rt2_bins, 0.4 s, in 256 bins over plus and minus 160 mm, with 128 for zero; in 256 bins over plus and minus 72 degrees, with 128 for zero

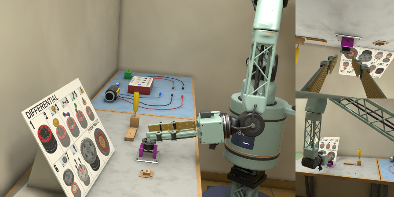R 846 -18 98, 56 -80 -21, 82 57 0, 64. Base. Camera 1839 758 584, -74 -61 -28, -65 76 7

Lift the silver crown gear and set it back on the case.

0 128 128 111 128 128 128 173 128 128 128
